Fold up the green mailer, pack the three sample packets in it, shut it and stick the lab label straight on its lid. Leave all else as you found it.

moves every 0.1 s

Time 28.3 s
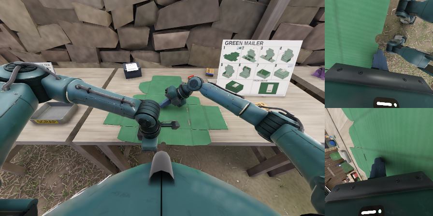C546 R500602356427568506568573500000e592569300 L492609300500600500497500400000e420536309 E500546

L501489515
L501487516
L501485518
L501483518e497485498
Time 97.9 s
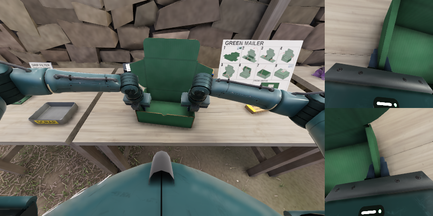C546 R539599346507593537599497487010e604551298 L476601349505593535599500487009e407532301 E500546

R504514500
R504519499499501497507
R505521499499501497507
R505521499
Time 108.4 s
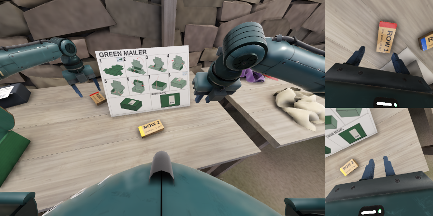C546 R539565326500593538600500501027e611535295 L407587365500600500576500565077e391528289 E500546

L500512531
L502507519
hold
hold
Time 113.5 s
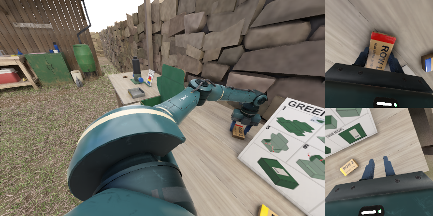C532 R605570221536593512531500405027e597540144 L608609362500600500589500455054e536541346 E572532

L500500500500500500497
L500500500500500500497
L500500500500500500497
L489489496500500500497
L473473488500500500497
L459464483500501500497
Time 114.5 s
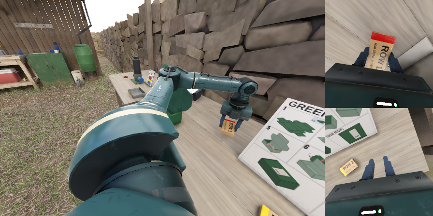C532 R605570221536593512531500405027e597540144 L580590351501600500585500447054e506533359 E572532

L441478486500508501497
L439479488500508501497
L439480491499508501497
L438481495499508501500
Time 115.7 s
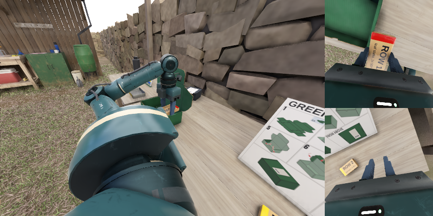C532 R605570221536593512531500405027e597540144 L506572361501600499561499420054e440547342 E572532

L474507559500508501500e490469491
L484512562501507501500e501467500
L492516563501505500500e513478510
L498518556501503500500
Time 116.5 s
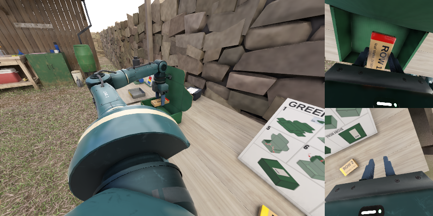C532 R605571221536593512531500405027e597540144 L498582399500600500552500414054e445536346 E572532

hold
hold
L499514502
L498529504500499500500
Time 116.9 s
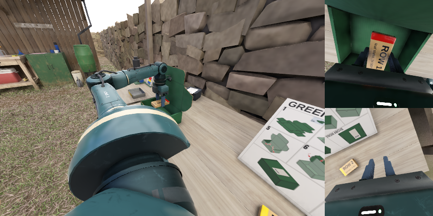C532 R605571221536593512531500405027e597540144 L498587399500600500552500414054e445536347 E572532

L498535503
L500534501
L500534500
L500533500
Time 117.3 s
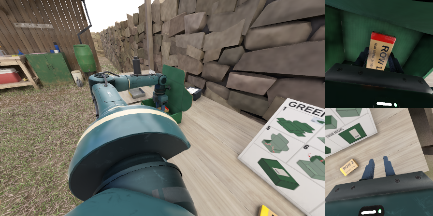C532 R605570221536593512531500405027e597540144 L497602400500600500553500415054e446536347 E572532

L499525500
L500515499500500500513
L500507499
hold
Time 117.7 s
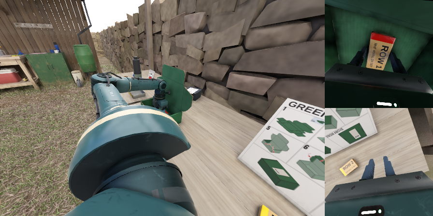C532 R605570221536593512531500405027e597540144 L497608400500600500553500415067e447536348 E572532

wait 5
L500499500
hold
hold
hold
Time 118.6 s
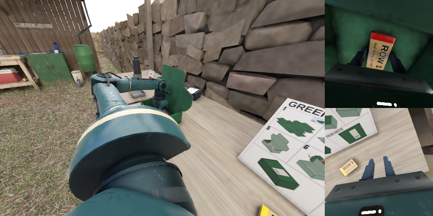C532 R605570221536593512531500405027e597540144 L497607400500600500553500415067e447536348 E572532

L500489500e498503499
L500477500
L500463501
L501454498
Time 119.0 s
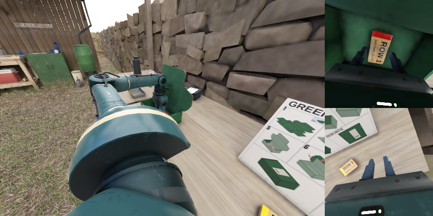C532 R605570221536593512531500405027e597540144 L498598400500600500552500415067e446536347 E572532

L508455482
L515462465
L522470454501497500500
L527478451502492499503e496501497
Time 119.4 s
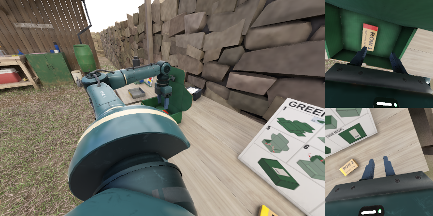C532 R605570221536593512531500405027e597540144 L503581387500600501554501416067e442535344 E572532

L533483451503487498500e502504502
L537484453504483497500e510505508
L542485457504479496500
L546487462504477494504
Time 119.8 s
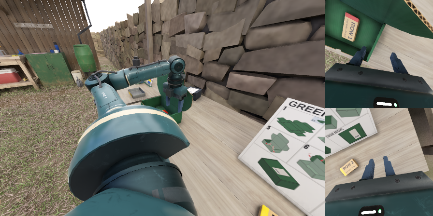C532 R605570221536593512531500405027e597540144 L519573368503600508573504431070e447536347 E572532

L551489467503477492500
L555489473503476491500
L558489480501475489500
R499500503500501500505 L561489486500475487503
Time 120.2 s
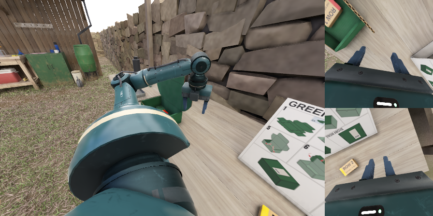C532 R605570221536593512531500405027e597540144 L542568356511598515592495461074e466539357 E572532

R493497515501507502500e506486519 L562490493499475486500
R488495528501514505510e510473534 L563490499497476484500e549505507
R485501533502521508500e509470540 L563491504495477483500e542503504
R484509533503526509512e508483542 L563490507494477482504
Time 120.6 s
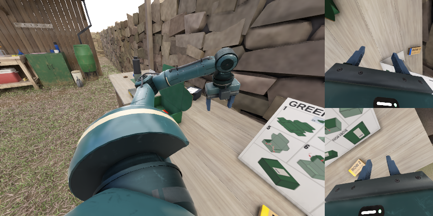C532 R601569231531595507512503401042e601531156 L569564355527595518596473497077e488542361 E572532

R484514532503527509500e507497542 L563492509492478481500
R484516532503528510512 L564492511490478480500
R484517532503528510500 L563493512487479481500
R485518532503528510511 L564493512485480481504
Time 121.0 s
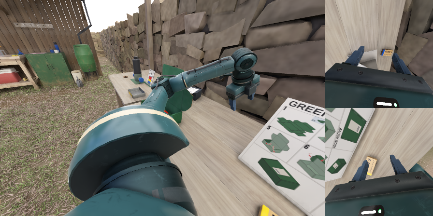C532 R594576245518598500470505405062e603532174 L597560359546587516581452532081e505544360 E572532

R485519532503528509500 L563495512483481482500
R484521532503527509506 L563497511481481482500
R485523532503525509500 L562502509480482484500e534505486
R486525530503521507500 L561507506478483485500
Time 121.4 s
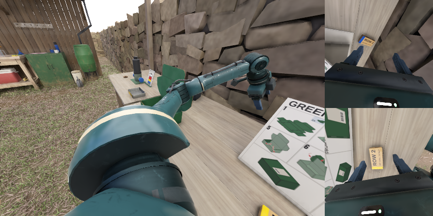C532 R587585259504600499435501424077e602539188 L624559363563577508555448566085e521547354 E572532

R489525524502512504500 L558515499477483486500
R493523515 L552526493477484488503
R497514507 L539537486477485490500
L526546480477486492500
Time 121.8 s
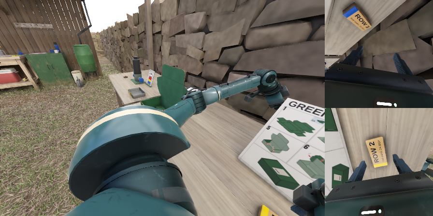C532 R584595267500600500427500432077e601544194 L646570360575567499529469591088e534554346 E572532

R500500500500500500500 L510552477478488494500
L500552476480489495500
L495543481485492497500e484526501
L495531486489495498500
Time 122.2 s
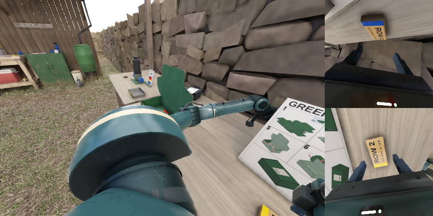C532 R584595267500600500427500432077e601544194 L648591350580560493512495599088e531568344 E572532

L496516492
hold
L500500501500500500500
L500500501
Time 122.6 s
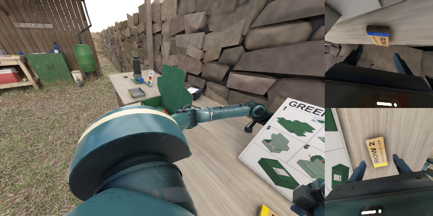C532 R584594267500600500427500432077e601544194 L647595348581559492510500599088e529570344 E572532

R500501500 L501501500
R500510500 L506508498
R500521501500501500500 L511516496
R500527501 L512521495
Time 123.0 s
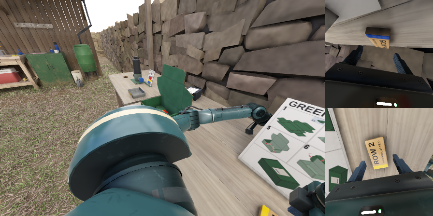C532 R584599267500600500426500432077e601547194 L650598348581559492510500599088e531571342 E572532

R500526501e499509501 L508521497500499500500
R500520501e499508500 L504518499
R500514500501500500497e499508500 L501514500500500500497
R500508500e500503499 L500507500500500500497
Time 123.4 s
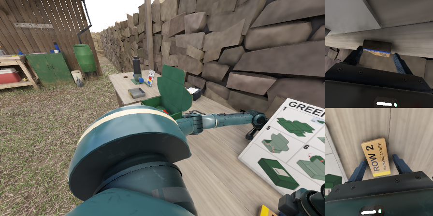C532 R584608267500600500426500433074e600551194 L652606347581559492510500600085e534574339 E572532

R500503500500500500497 L500502500500500500497
hold
R500499500500500500497 L500499500500500500497
L500500500
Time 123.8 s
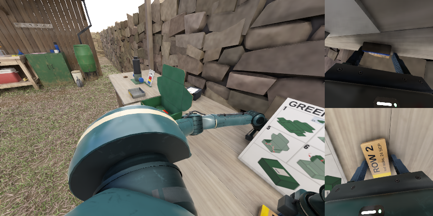C532 R584609267500600500426500433068e600551194 L652606347581559492510500600079e534574339 E572532

R500500500500500500497 L500500500500500500497
hold
R500500500500500500497 L500500500500500500497
hold
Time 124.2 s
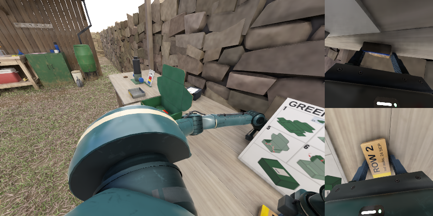C532 R584609267500600500426500433062e600551194 L652606347581559492510500600073e534574339 E572532

R500500500500500500497 L500500500500500500497
hold
R500500500500500500497 L500500500500500500497
hold
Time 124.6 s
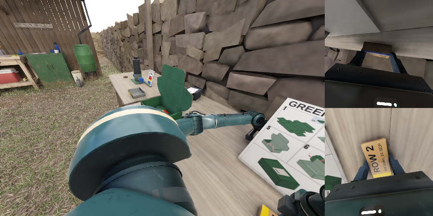C532 R584609267500600500426500433056e600551194 L652606347581559492510500600067e534574339 E572532

R500500500500500500497 L500500500500500500497
hold
R500500500500500500497 L500500500500500500497
hold
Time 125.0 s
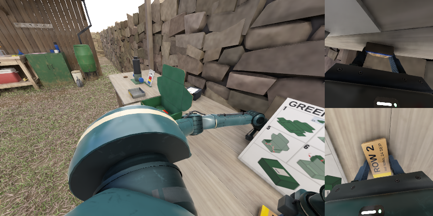C532 R584609267500600500426500433054e600551194 L652606347581559492510500600061e534574339 E572532

R500500500500500500497 L500500500500500500497
R500500500500500500497
R500500500500500500497 L500500500500500500497
R500500500500500500497
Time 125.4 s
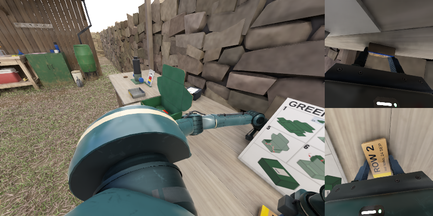C532 R584609267500600500426500433054e600551194 L652606347581559492510500600055e534574339 E572532

R500500500500500500497 L500500500500500500497
R500500500500500500497
R500500500500500500497 L500500500500500500497
R500500500500500500497 L500500500500500500497
R500500500500500500497 L500500500500500500497
R500500500500500500497 L500500500500500500497
R500500500500500500497 L500500500500500500497
R500497499500499500497 L500496502501501501497
R501481497500491500497 L498476508506505503497
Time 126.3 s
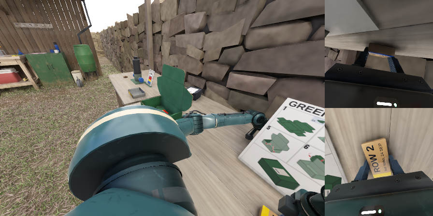C532 R584607267500600500428500431054e600550194 L652605347580560492511499599054e534574339 E572532

R502464494500481500497 L494453514512511506497
R504460490500473500497 L485444519517517509497
R506464485500469500497 L476448521520521512497
R507467481499467500500 L466456518520523514497e497463513
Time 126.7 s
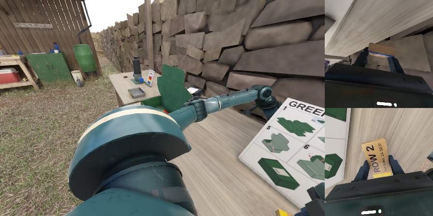C532 R586591262500600501461501408054e602543189 L644582355567573489538478590054e536560343 E572532

R508469478499467500500 L456461513520524515497e491467515
R509472475500467500500 L446470507518524516497e482475517
R510475473500467500500 L440478500516523516497e476483518
R511476471499467500500 L435486494512521516497e468488519
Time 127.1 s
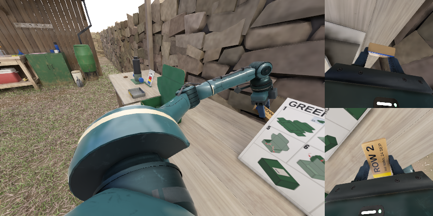C532 R590579251500600501510501401054e603537179 L620570357545589491572470563054e528549351 E572532

R511476470499470500500 L433492489507518515497
R510479472499481500500e497481472 L434498484501515513497
R509484476e496480475 L437503478496513511497
R505491486500499500497e497489486 L439506471491510508497
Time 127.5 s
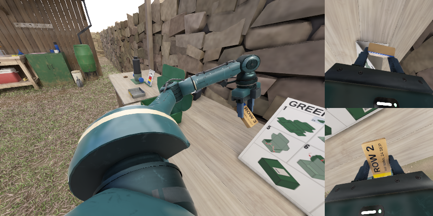C532 R594570239500600500533500406054e602531167 L592569349526595483588484545054e512547358 E572532

R501497495500500501497 L443506464486507505497
R500500500500501500497 L452504454482504501497
R501500500499501500497 L461501445478502499497
R500500500499500500497 L473495437475500496500
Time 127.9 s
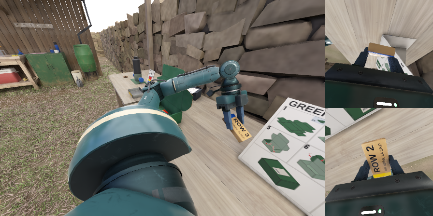C532 R594570239500600500532500405054e602530166 L573570329525587458590495542054e492549361 E572532

L483490433474498493500
L491486430474497492500
R500500500501500500497 L495483433475497492500
R500500500501500500497 L497485446482497493500
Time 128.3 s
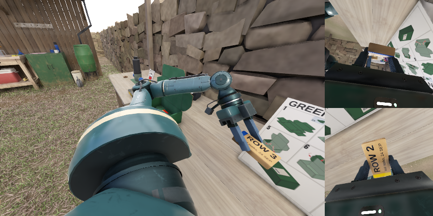C532 R594570239500600500533500406054e602530166 L570564301535565432589500546054e482547360 E572532

R500500500500500500497 L498489461489498496500
R500500500500500500497 L500494479494499498500
hold
L500499499
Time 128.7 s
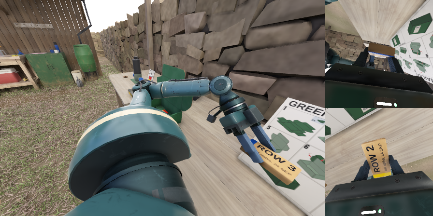C532 R594570239500600500533500406054e602530166 L569562293538559429588500547054e481548360 E572532

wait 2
B499501500
B499504501
R500500500500500500497 B498507502
R500500501500500500497 B497509502
